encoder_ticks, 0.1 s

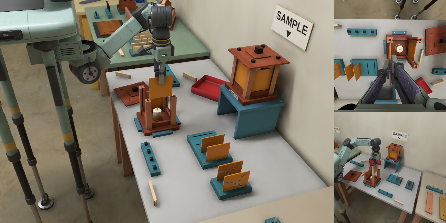R joints -19 119 62 106 -127 -105 -100, 498 -272 258, 0 0 -100, 0 100 0, 2. Torso joints 583. Base. Camera 204 -1265 859, 25 77 -59, 95 -30 2
1835,3400,2755,3254,606,851,914,2,583,0,0,2048

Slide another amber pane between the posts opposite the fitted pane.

1836,3397,2760,3257,610,855,913,0,583,0,0,2048
